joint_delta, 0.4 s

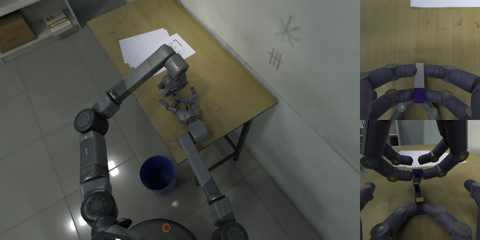R joints 68 -18 -85 61 62 -15 94, 607 550 34, 21 94 -25, 98 -22 0, 151, tips 22 -88 176, 22 87 176, -22 14 176, -22 -13 176. L joints 79 74 -62 78 -117 104 -8, 613 607 61, 3 34 -94, 100 -8 0, 10, tips 22 15 156, 22 -14 156, -22 -18 156, -22 16 156. Torso joints 369. Camera 258 -80 1083, 23 43 -87, 80 -59 -8

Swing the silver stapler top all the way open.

R499498497495504500498500t500500500i500500500m500496498r500501500 L501502501499497497497490t500497497i500508496m500509495r500492496
